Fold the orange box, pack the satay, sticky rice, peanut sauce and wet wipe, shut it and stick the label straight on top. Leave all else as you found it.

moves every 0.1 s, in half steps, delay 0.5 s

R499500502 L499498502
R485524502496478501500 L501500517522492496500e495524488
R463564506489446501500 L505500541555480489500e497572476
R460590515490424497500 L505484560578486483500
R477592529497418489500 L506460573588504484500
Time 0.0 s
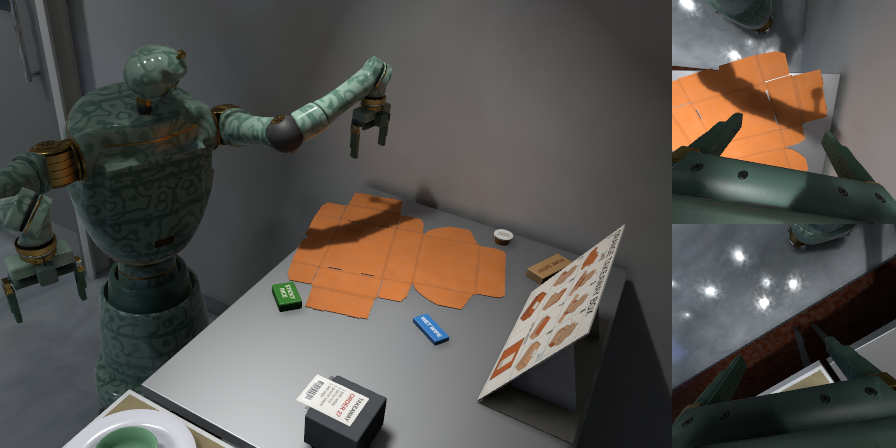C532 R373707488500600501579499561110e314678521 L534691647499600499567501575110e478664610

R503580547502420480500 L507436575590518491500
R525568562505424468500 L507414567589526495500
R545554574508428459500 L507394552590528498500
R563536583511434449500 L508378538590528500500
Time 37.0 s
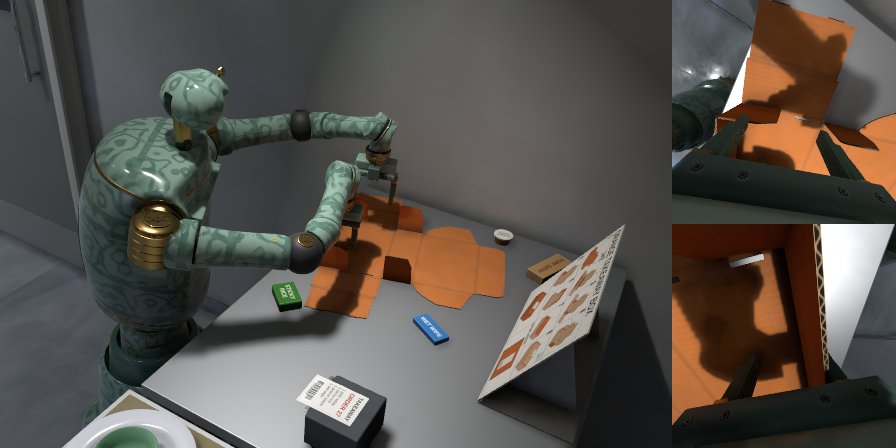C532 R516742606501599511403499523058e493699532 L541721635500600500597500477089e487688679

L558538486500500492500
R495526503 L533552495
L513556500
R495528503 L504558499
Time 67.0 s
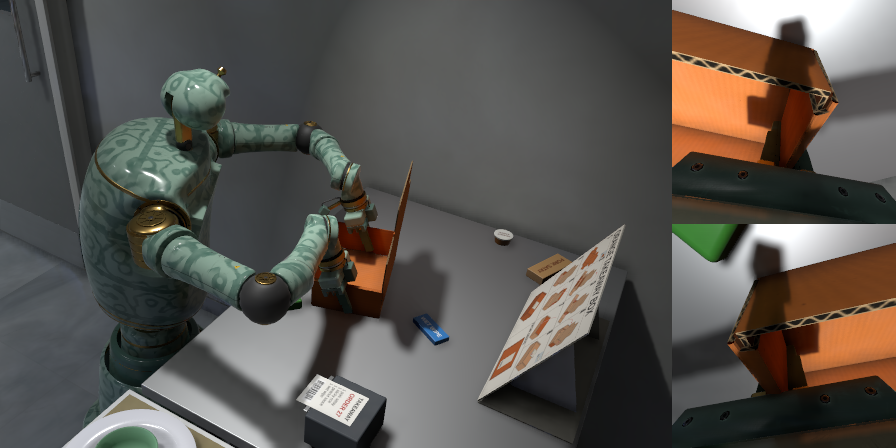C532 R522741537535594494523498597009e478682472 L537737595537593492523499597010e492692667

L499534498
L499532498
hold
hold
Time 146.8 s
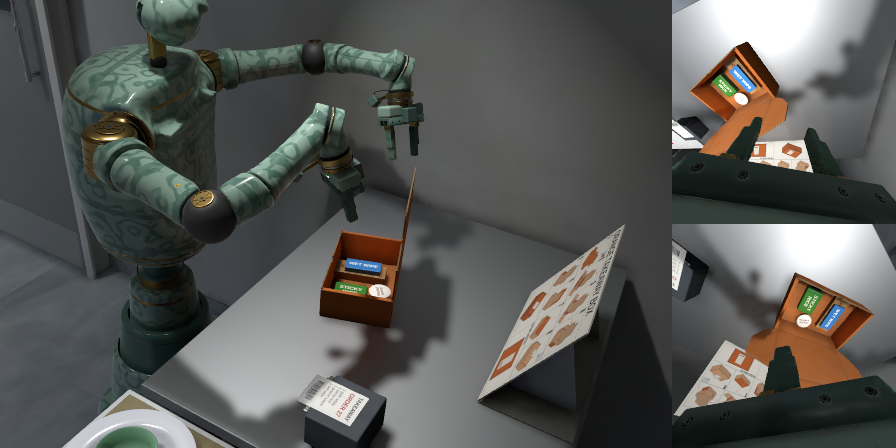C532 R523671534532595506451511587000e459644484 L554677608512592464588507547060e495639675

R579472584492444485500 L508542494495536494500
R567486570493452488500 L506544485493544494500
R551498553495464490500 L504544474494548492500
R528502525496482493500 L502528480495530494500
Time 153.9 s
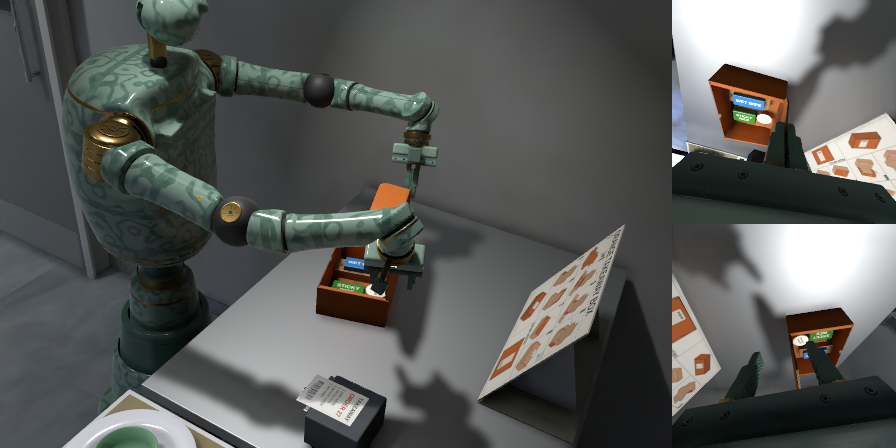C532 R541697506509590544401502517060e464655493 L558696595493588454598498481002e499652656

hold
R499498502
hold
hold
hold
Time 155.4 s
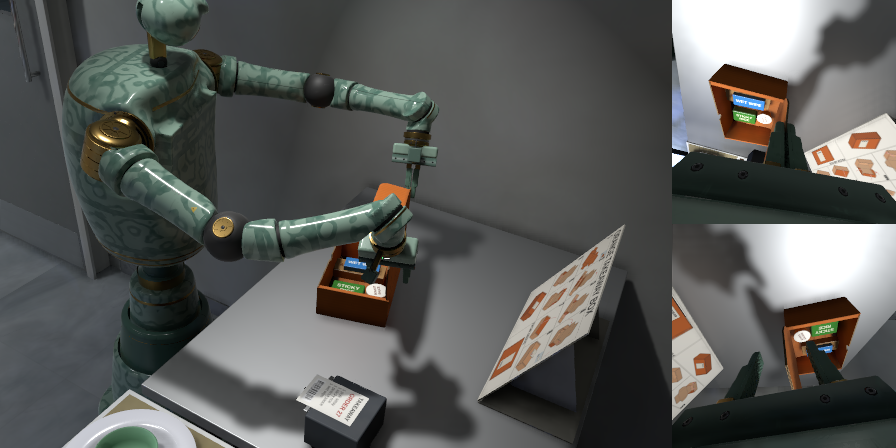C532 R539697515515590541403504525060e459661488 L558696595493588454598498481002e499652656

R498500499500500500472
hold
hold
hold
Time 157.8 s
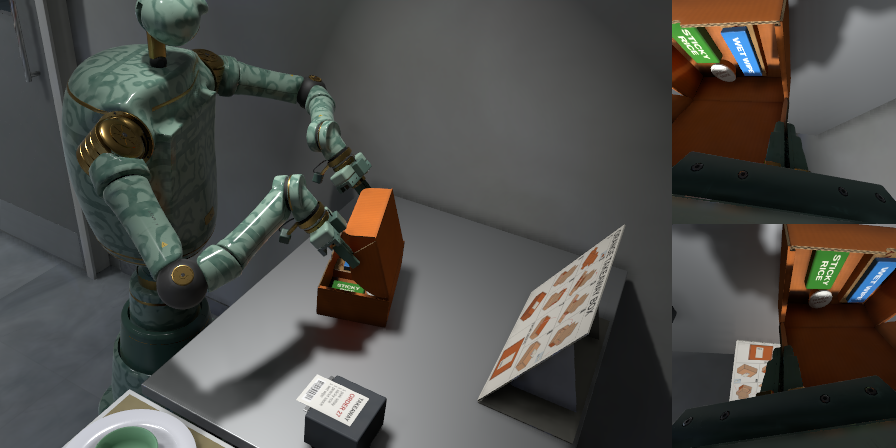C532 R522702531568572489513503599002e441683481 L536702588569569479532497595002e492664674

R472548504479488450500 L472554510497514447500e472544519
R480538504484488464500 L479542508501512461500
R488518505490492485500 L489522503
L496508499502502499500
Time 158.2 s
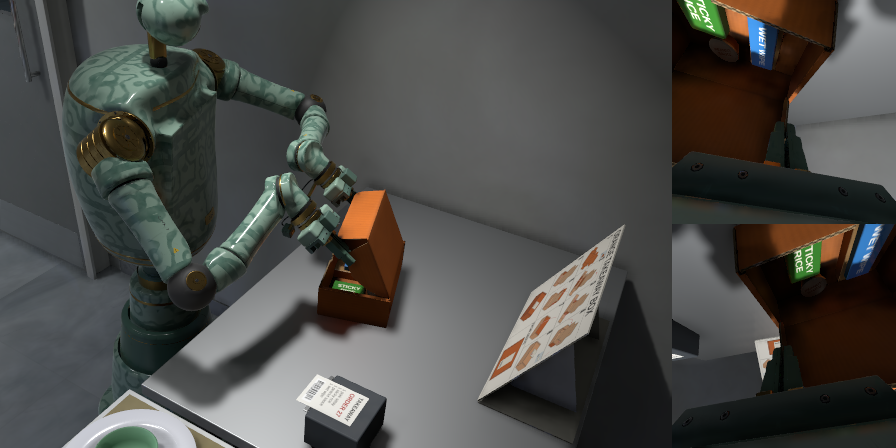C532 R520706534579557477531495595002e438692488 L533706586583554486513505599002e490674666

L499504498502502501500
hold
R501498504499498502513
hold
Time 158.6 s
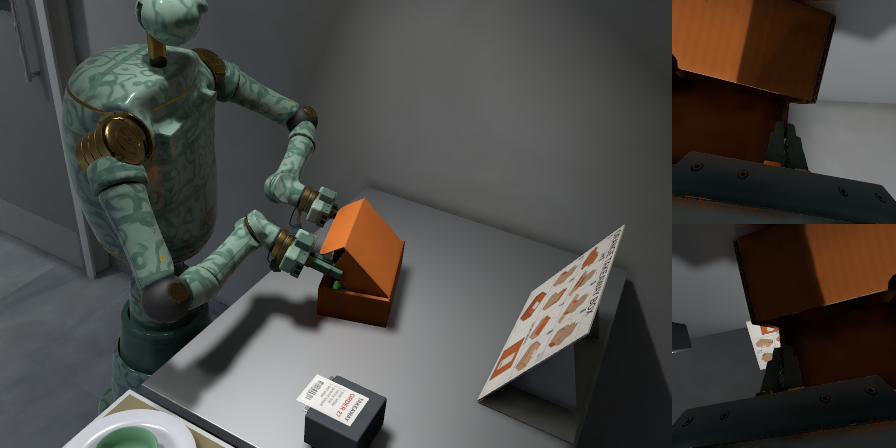C532 R515714534592532477524498597002e430694483 L529713588594529480520502598002e486681669

hold
R476492503
R439478509e473510492
R431468488492488506500e467478457
R453468448480472519500e465420408
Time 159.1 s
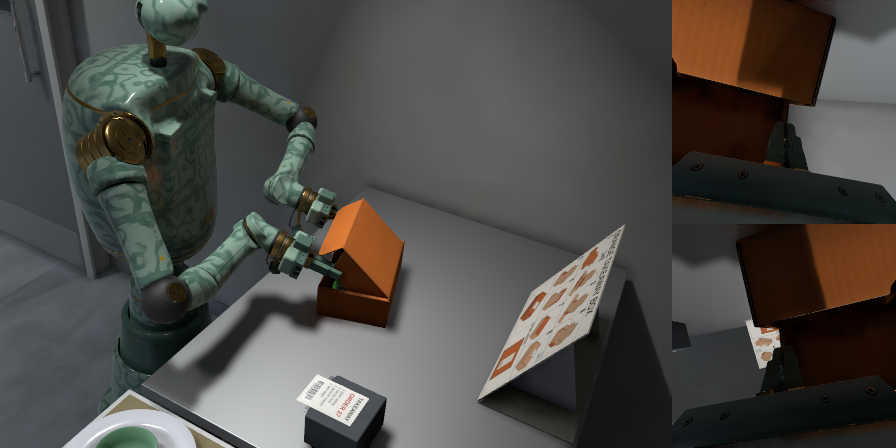C532 R515714535592533478524498597016e430694483 L528714588594529480521502598002e486681669

R477470429473464527500
R491470439473462527500
R499470460473462527500
R505468475473462527500
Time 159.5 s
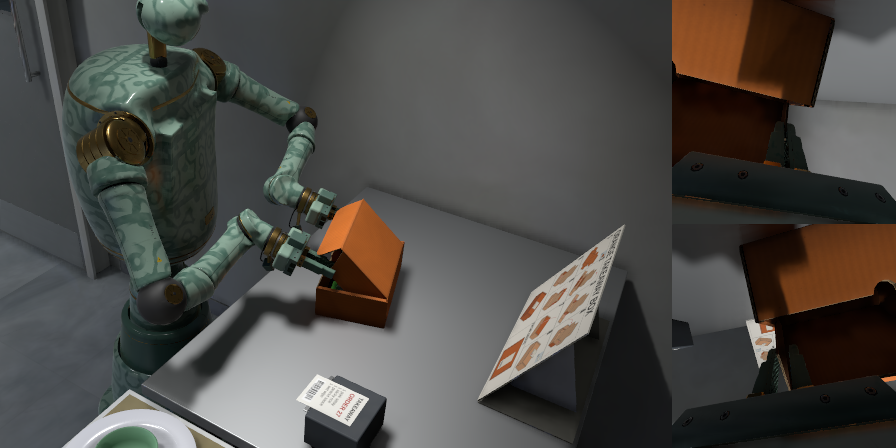C532 R507711536592534479522499597015e425694479 L528714588593529479521502598002e486681669

R513466485473462529500
R518464489470458531500
R519462493468454532500
R518460497467452534500
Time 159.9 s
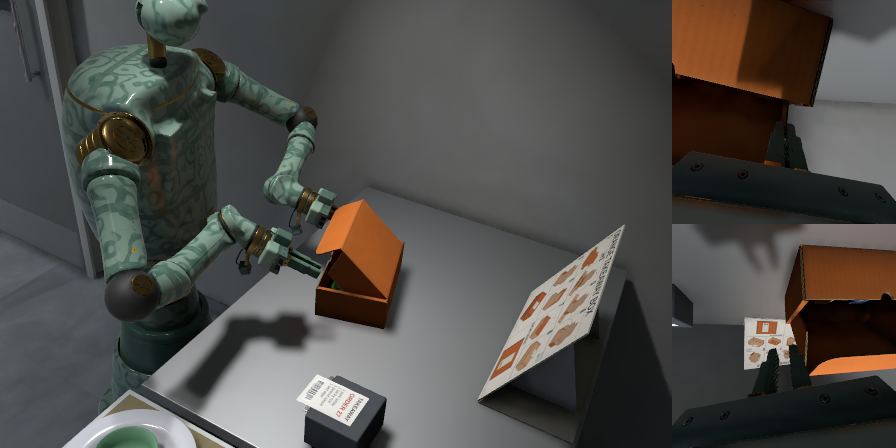C532 R503704523587550498490522597015e419671461 L528714588593529479521502598002e486681669

R517466511467452534500
R518472530467452534540
R518484558470456531540e593462544
R518498589476464526540
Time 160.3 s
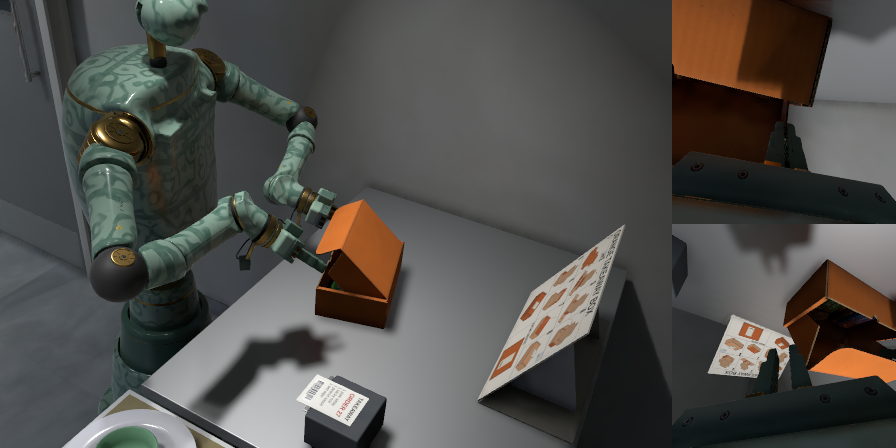C532 R506696520573568510455536582015e421657458 L528714588593529479522501598002e486681669

R516510607479470523540
R517514611482472520540
R515518596485478516521
R512524572488484511500
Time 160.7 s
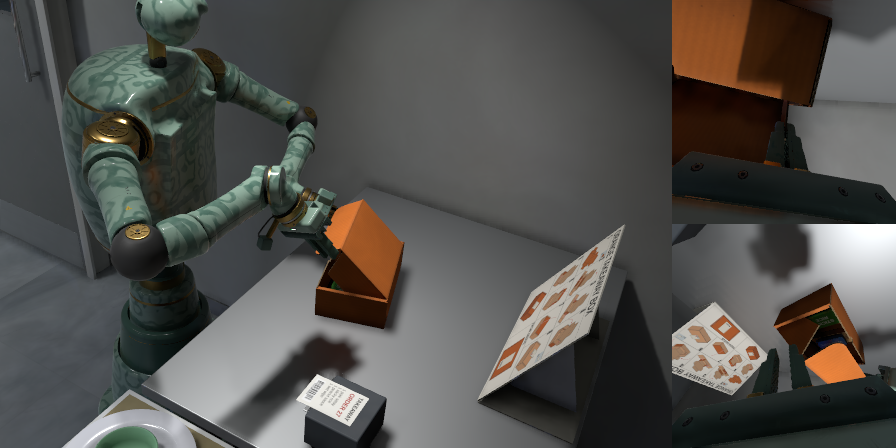C532 R510690524553584513426538555032e436648463 L528714588593529479521501598002e486681669

R509532547491488508500
R509540526
R506542508499498502500
R504538501500498500500
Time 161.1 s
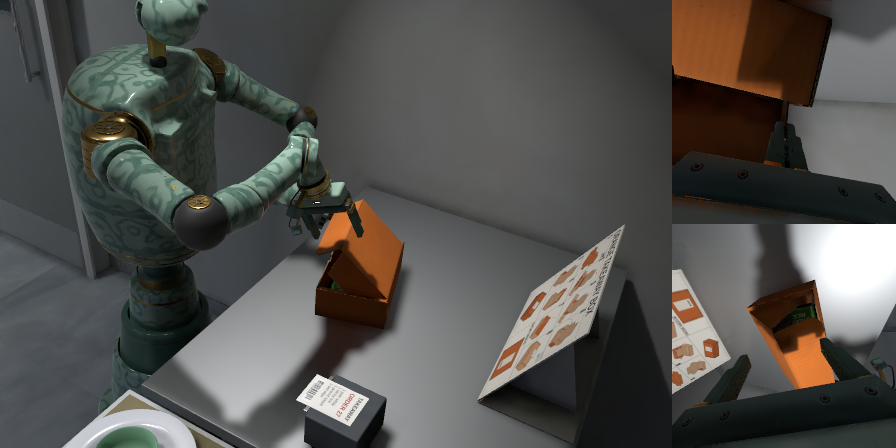C532 R514693548534594509409530529106e457644481 L528714588593529479522501598002e486681669

R502526499
hold
hold
R500500500501500504500
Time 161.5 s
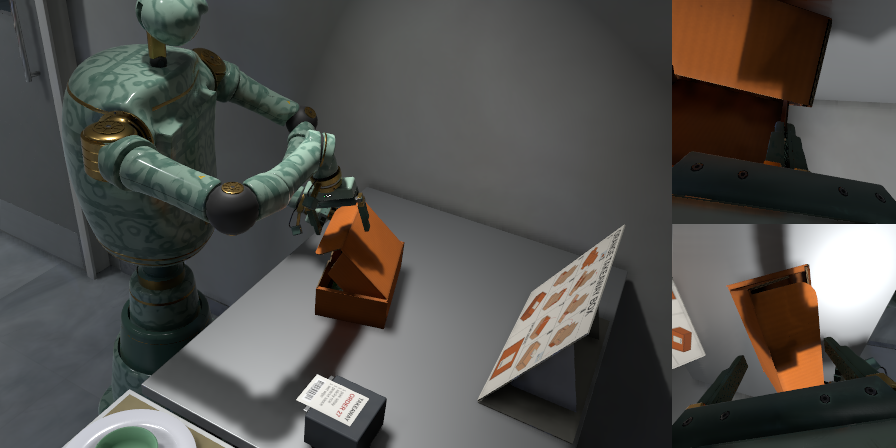C532 R516701555529595507406527523106e463648489 L528714588593529479522501598002e486681669

R503506497505502525500
R504510493511502541500 L500500500502498501514
R503506497509502532500
L500500500500500500500
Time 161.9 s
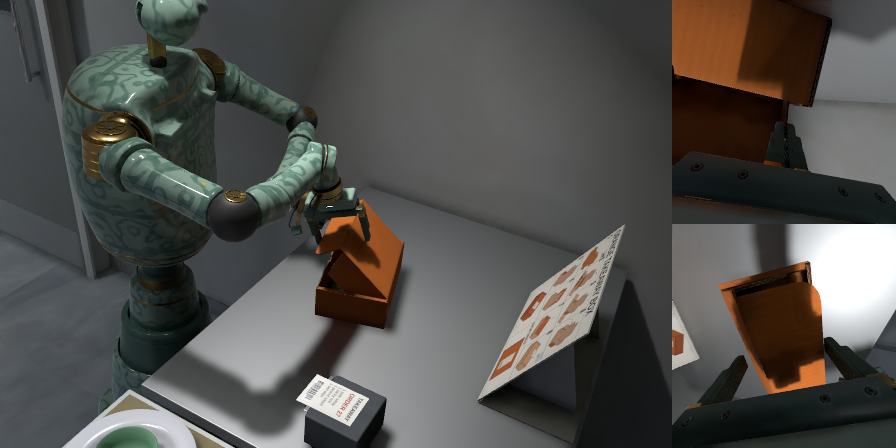C532 R516704555530595507406528522106e463650489 L528714588593529479522501598002e486681669

hold
L493496504
L459486511
R498502499500500500495 L431474528e479518527
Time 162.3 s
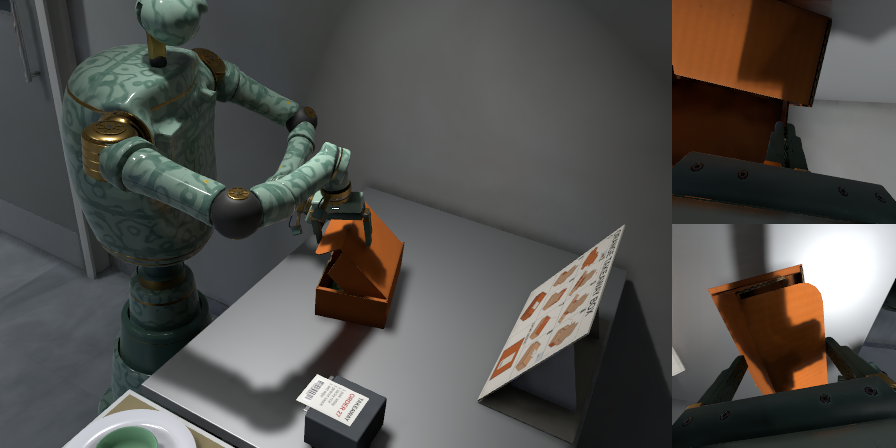C532 R517706554511599512403508524106e465649492 L528714588593529480521501598016e486681669

R502510499499500498500 L451470567e481490563
R509520497498500493492 L491474593e483460591
R514528496498500491500 L509484569e488464567
R516536496498500491490 L507494527
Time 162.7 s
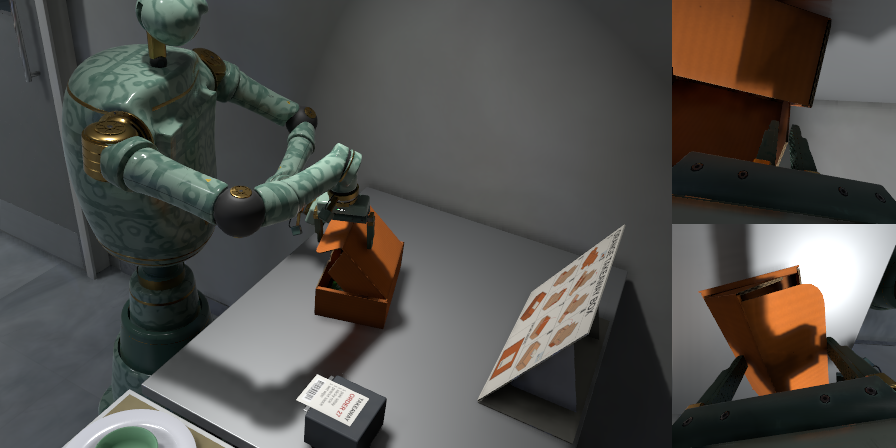C532 R517706554509599512403506524107e465649492 L527713588593529479521501598016e485682670

R514536496497500489489
R505540497495500488500 L502500499
R498532499495500482500
R496526501496500478500
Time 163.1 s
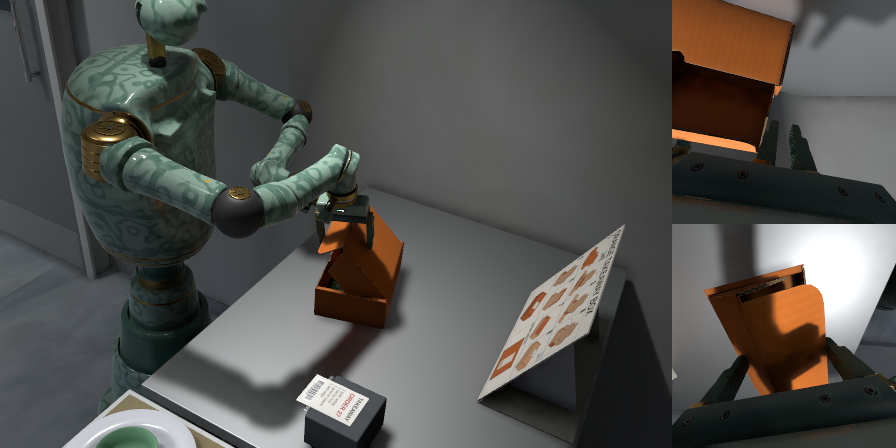C532 R519707554516598510404514524101e464651492 L520708604593529479522501598016e481677684

R496516501498500487500
hold
hold
R496508501502502507500
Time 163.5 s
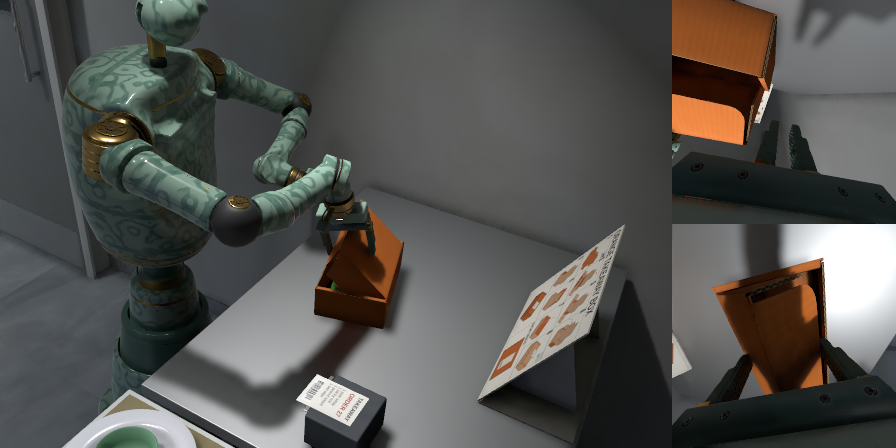C532 R521713553531595506407529523091e463656490 L520708604593529479521501598016e481677685

R493512502503502511500
R491516502505502518500
R493518502507502525500
R493520502508500529496 L500500500499500502500
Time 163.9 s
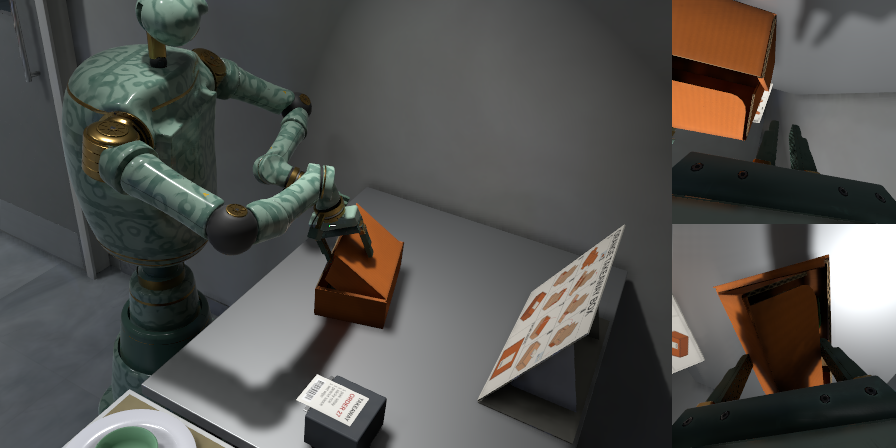C532 R521715553537593505409535523091e462657489 L520708604593529479521501598016e481677685

R493516502508500529506
R487514502508500529500
R485514502507500531511
R485514502508500529500
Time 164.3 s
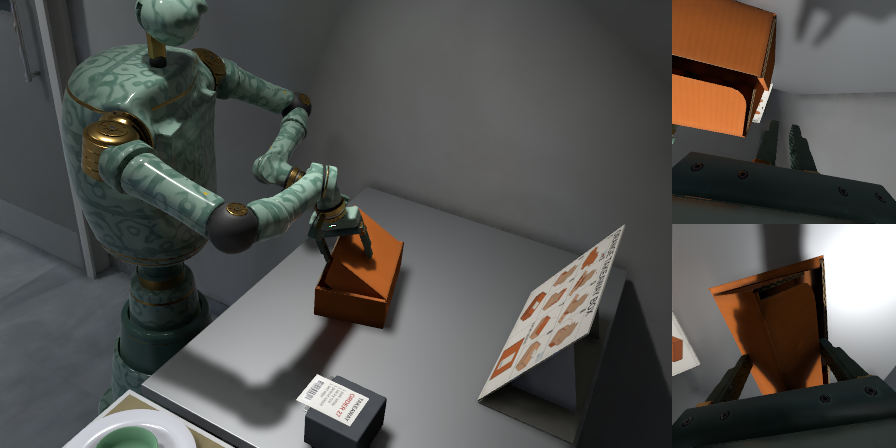C532 R520716554531595506407528524092e462657491 L520708604594529479521501598016e481677685

R489516503507502527505
R489516501507502527500
R491516502505500525500
R491520502505500518500
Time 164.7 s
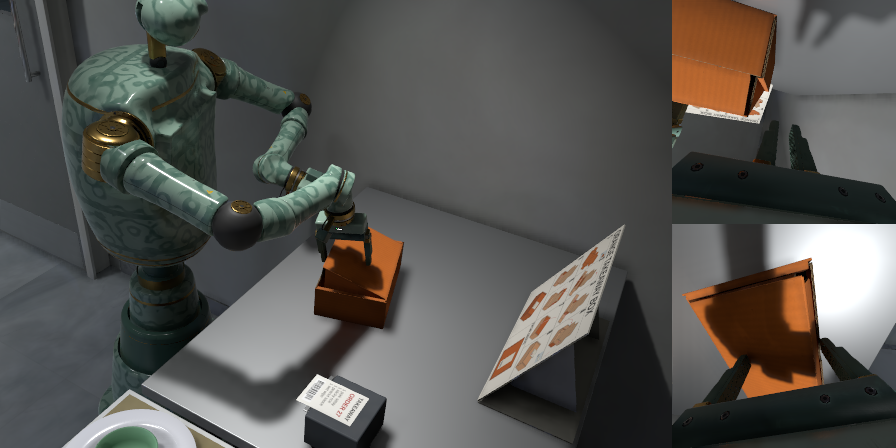C532 R518719554508599512403505525105e464657494 L520708604593530479521501598016e481677685

hold
hold
hold
R489530501
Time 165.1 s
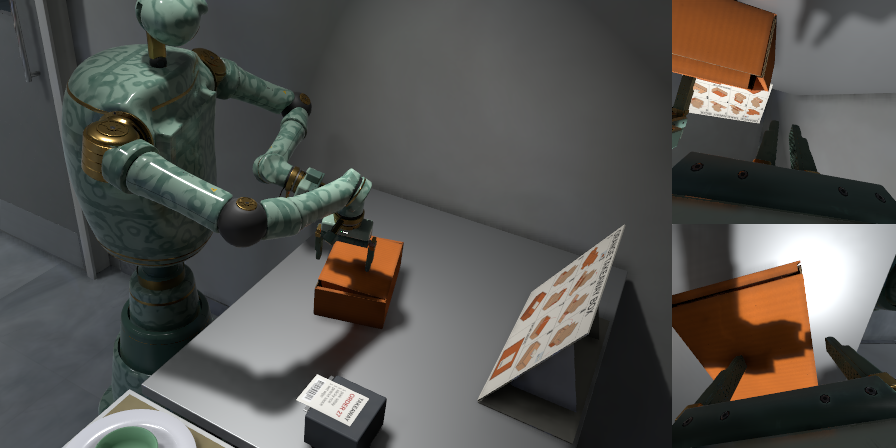C532 R517719555494599516404490525110e466658498 L520708604593529479521501598016e481677685

R489534501
R489538501
R489542501
hold
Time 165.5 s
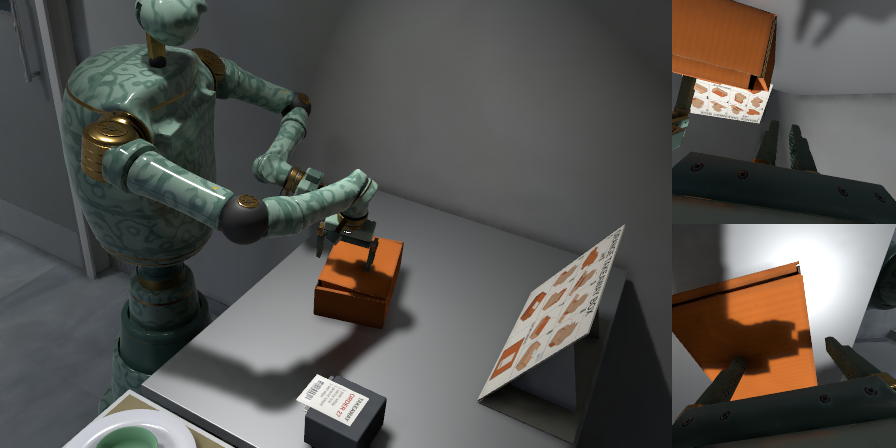C532 R517719555493598517404489525110e466658498 L520708604593529479521501598016e481677685

R487542500
hold
hold
R490530499
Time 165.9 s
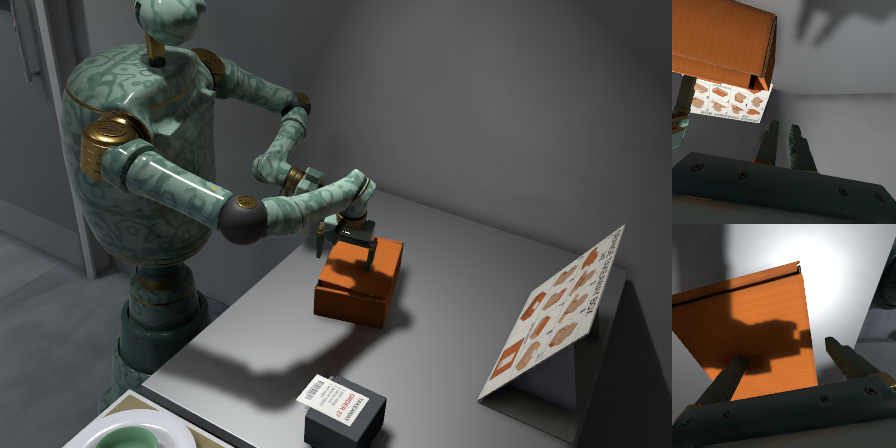C532 R517719555495599516404491526109e466658498 L519707604593529479521501598016e481677685

R490518499
R492506500
R492498500
R494498500
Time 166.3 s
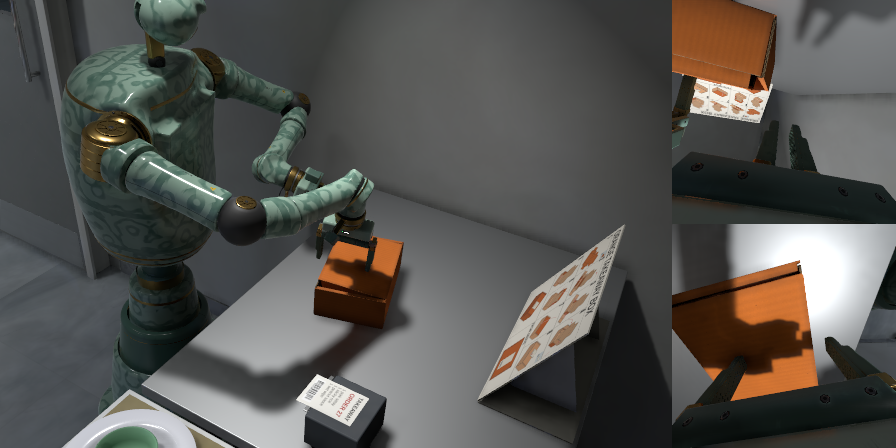C532 R517720555496599516404492526109e466658497 L519707604593529479521501598016e481677685

hold
hold
R496502501
L501502498500500500484
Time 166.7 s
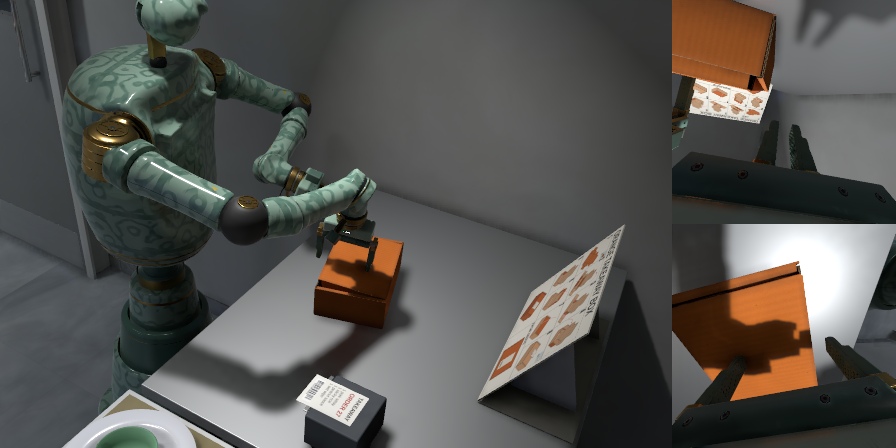C532 R517719555492598517404488525110e466657498 L520708604593530479521501598016e481677685

R499494504 L500506494502506501500
R500484513502500501460 L500514487502512501500
R505482539510500488500 L500516485501514502500
R506488564518500476500 L498518485501514502500
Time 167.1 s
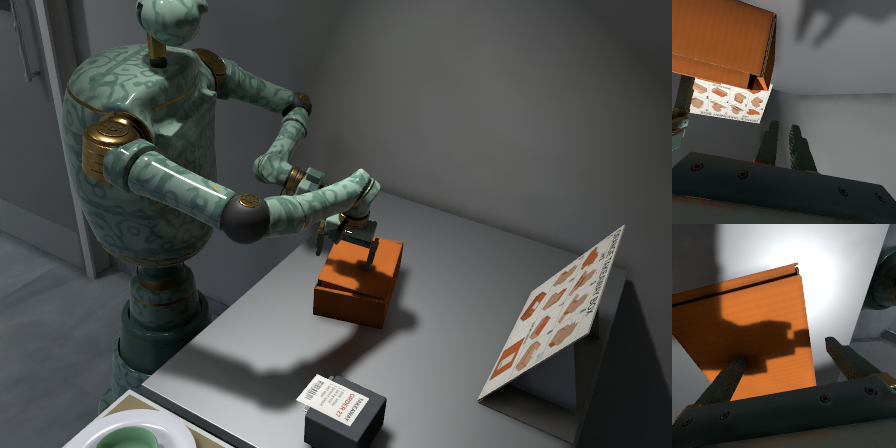C532 R516718555489598518404485525110e467657499 L520708604593530479521501598016e481677685

R506490577521502471500 L498516485501514502500
R506490579522502469500 L498516485501514502500
R506488579522502467500 L498518485501514502500
R505492575521500471500 L498518485501514502500e509484498
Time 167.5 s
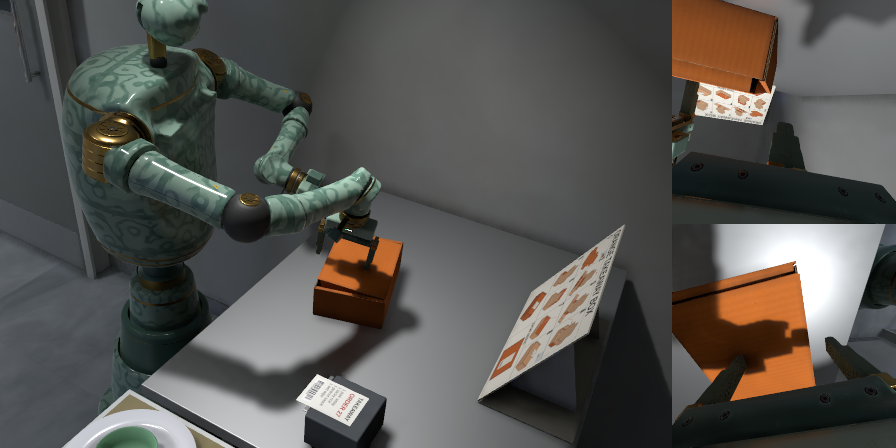C532 R517716557490598519404485525090e467657499 L520710602592530474527501596000e482675685

R507504554514500481500 L498516485501514502500
R507518533 L498516485501514502500
R506528523502500499500 L498518485501514502500
R506526521 L498516485502514501500
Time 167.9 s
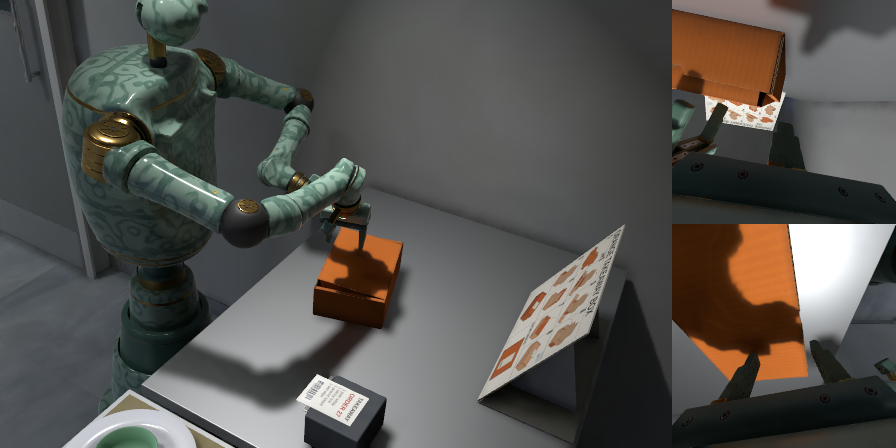C532 R518714575514593535403505525070e465662499 L520714598588532465537500593000e483673685

R502516513 L500508492502510501500
L499502498
hold
hold
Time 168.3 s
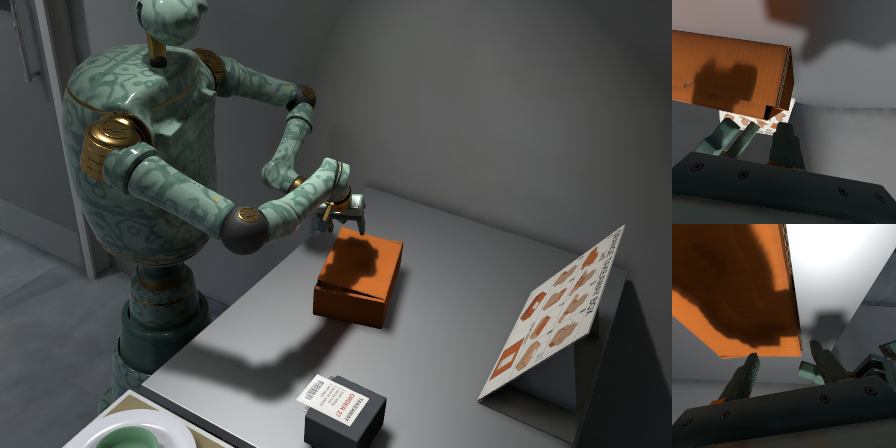C532 R520717584521589541404511526070e466667502 L520718595583534456547500588000e485671685

L498510499
R500500500 L496518499498500499500
R508500500499500496500 L496514499
R516500501498502491500 L496508501499500502500
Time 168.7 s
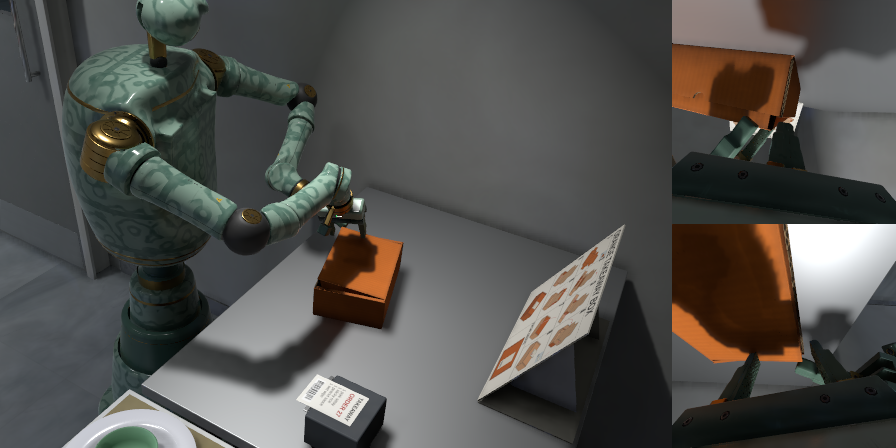C532 R520719585521589541404511526070e466668504 L520719594581534453551499586000e485670685

R521500500497502489500
R519500499497500489500
R513500500 L498508501
hold
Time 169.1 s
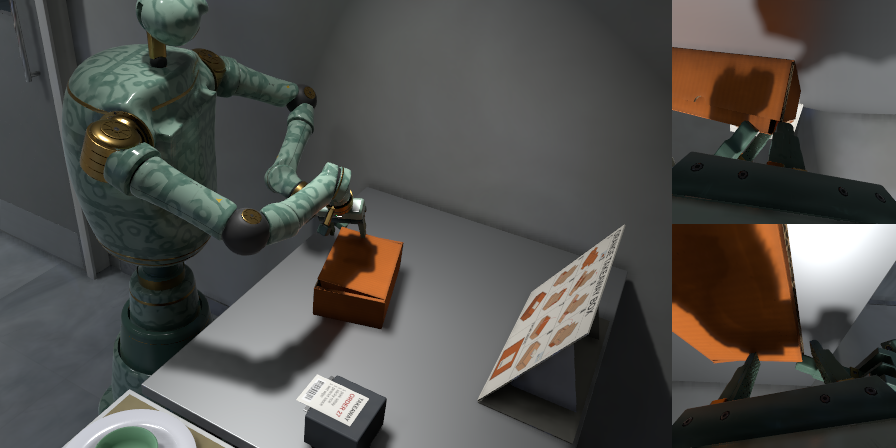C532 R521719585522589541404512526070e466668504 L520720594582533452551500586000e484671684

hold
R504500499
R504498499500502500500
R507492498502502507500
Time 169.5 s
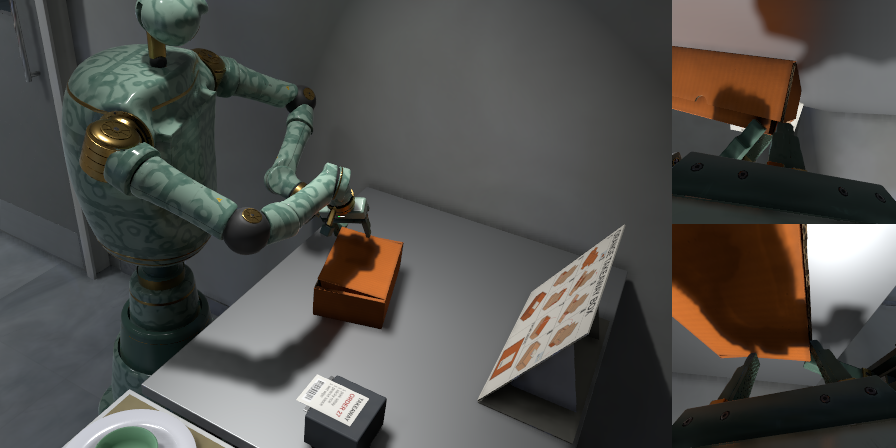C532 R524719586528588539405519526071e466668505 L520720593581533452551500586000e484672684

R509484498504500514500
R509480498506500516500
R509478498505500518500
R509478498507500519500
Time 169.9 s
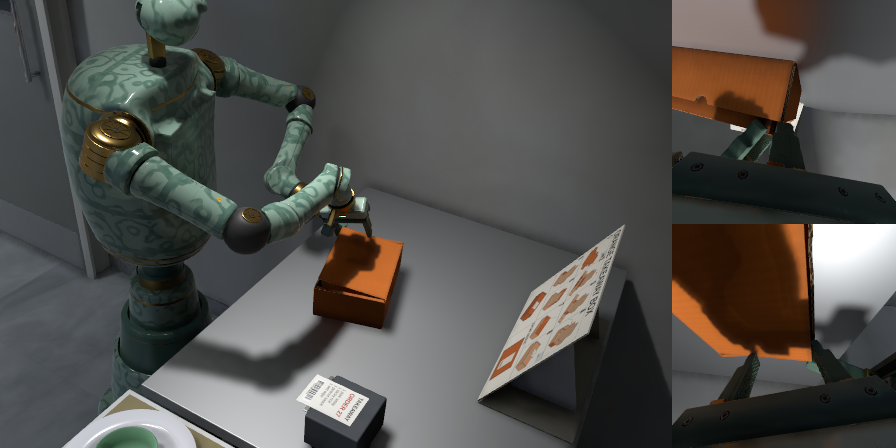C532 R524719586528588539405518526071e466668506 L519720594581533452551500586000e484672685

R509480497507502519500
R511480497505502518500
R511480497505500518500
R511482497505500518500
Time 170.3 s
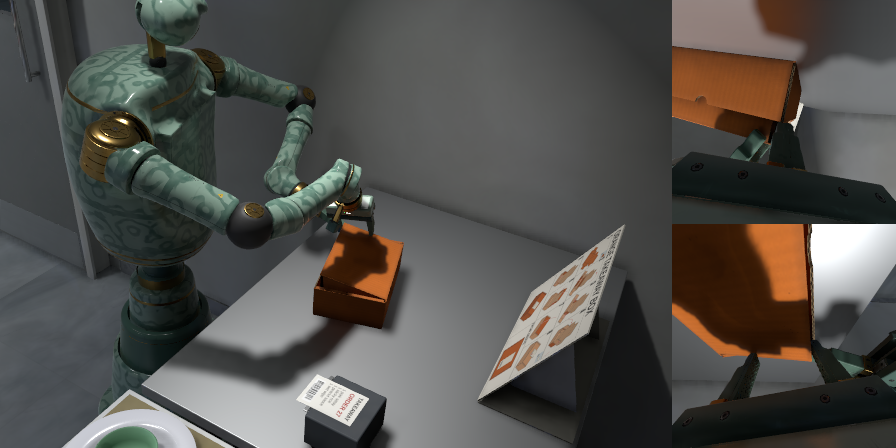C532 R525715585517589542404506526071e468665508 L519720594581533452551500586000e484672685

R511482497505500518500
R509488498503500511500
hold
R502500499
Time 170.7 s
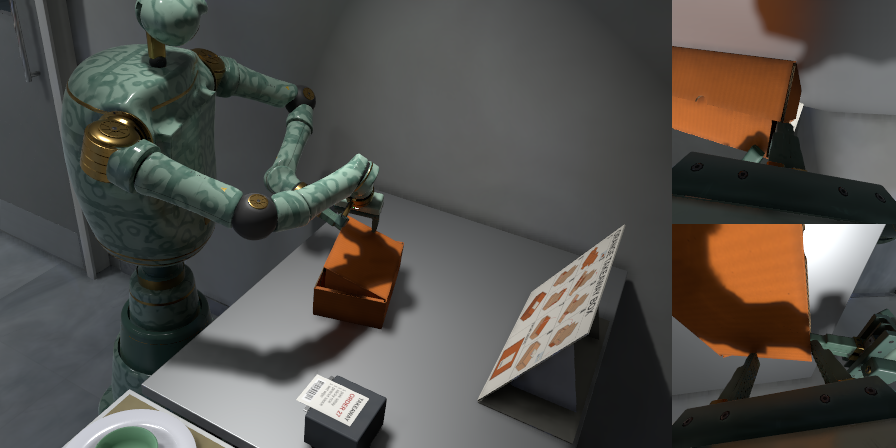C532 R527710585502588547404488526071e470663512 L519720594581533452551500586000e484672685

hold
R500498500496502499537
R489486503478498498500
R478468504459494496529
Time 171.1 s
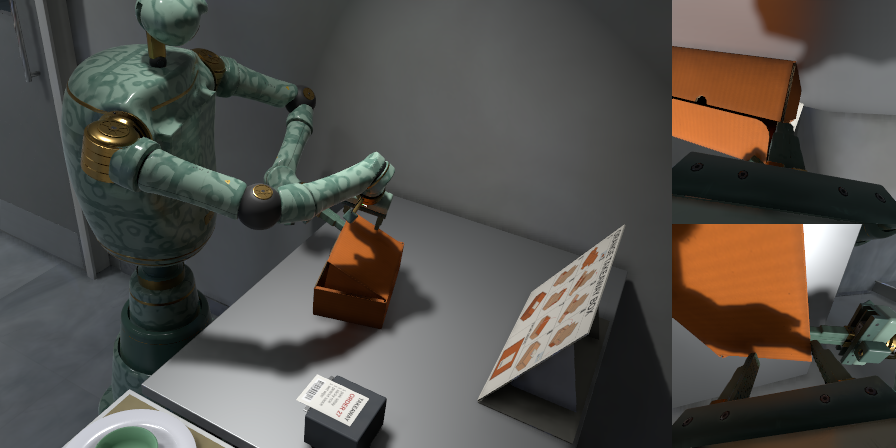C532 R528708585496588548405481526071e471661516 L519720594581533452551500586000e484672685

R490456497455496491500
R510450488461498484500
R525450478472498481500
R533452474483500480500
R533454472489500482500e498462491
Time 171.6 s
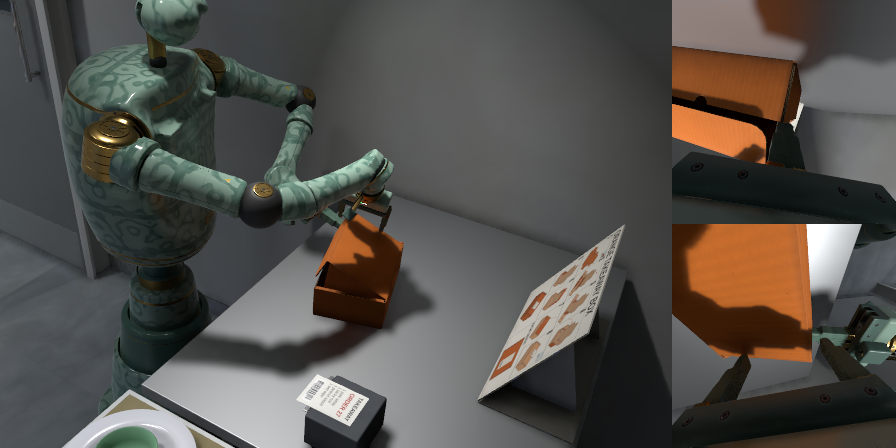C532 R526707585496592539405485527110e473655518 L520720593581533452551500586000e484672685

R531454467494500484500
R527458464497500489500
R523458459498500493500
R510444451499500496500
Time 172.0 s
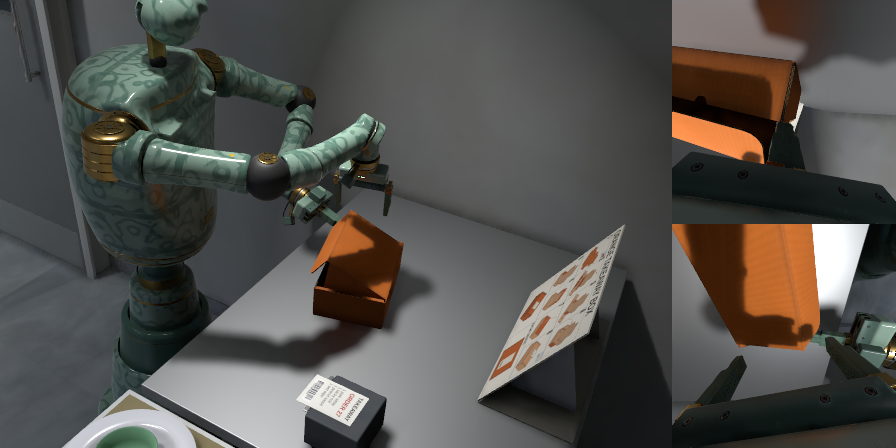C532 R530695581509599513404505527110e475644522 L520720593581533452551500586000e484672685

R497430441 L498506501
R486432421502502499500 L495498503
R483442401506504500500 L492488506e503488505
R486466394513504500500 L491480508e502484509
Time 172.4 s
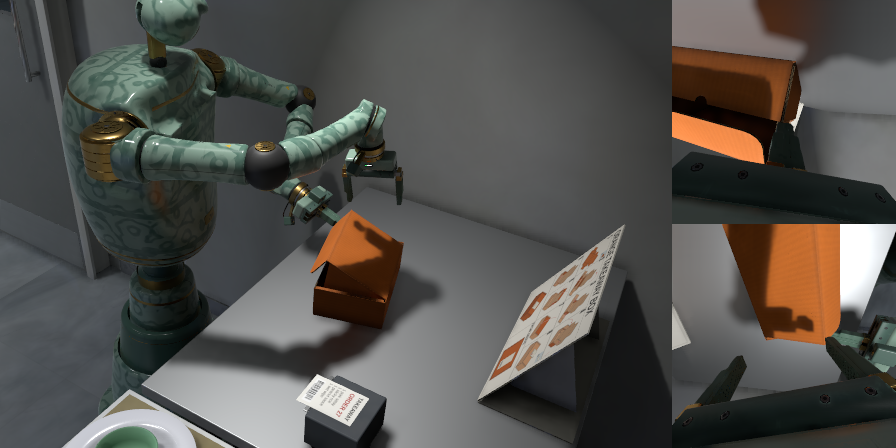C532 R536686574518598510405515527110e474638518 L519720593581533452551500586000e484672685

R488488392515504500500 L492476506501498502540e502486507
R488500392515506500500 L488482490506492514540e510492486
R488504392516506501500 L485486475512486529540e522496461
R488510394517506499500 L479486465514482536536e529496444
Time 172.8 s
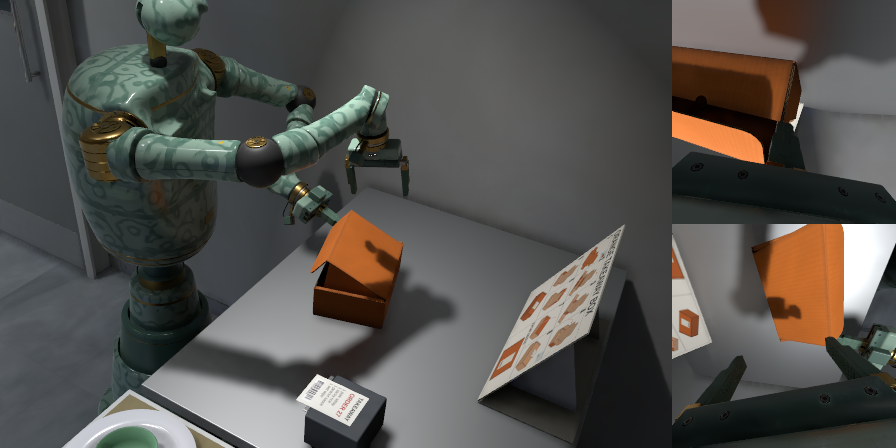C532 R534672557520597512405516528110e470632503 L519719594581534452551501586000e484671685

R485522395515506498460 L478488462516482538500
R481532401515504500460 L477488464516482538500
R479544408515504500460 L477486466516482538500
R479558417515506500485 L475486465516482538500e528480425
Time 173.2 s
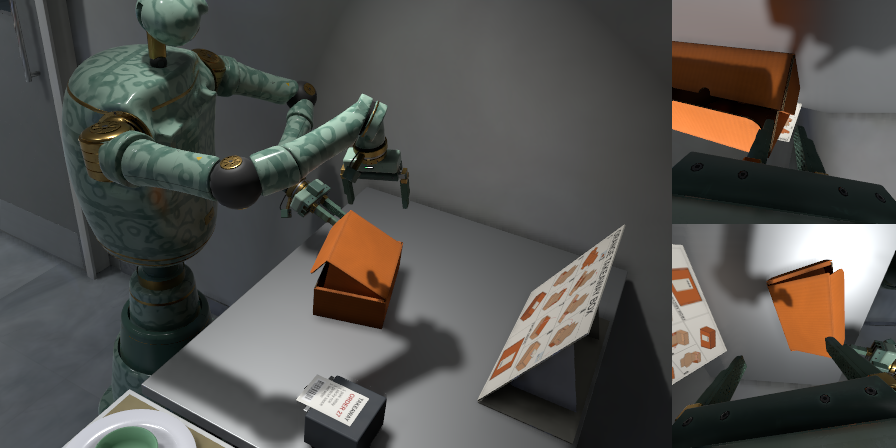C532 R532671537521596520406513533110e460636485 L517716594580541456547501588052e487668683

R483570430513506500500 L477486466515484534500
R500584473509504498500 L485490479508490521500
R514584515 L494496492
R513556527
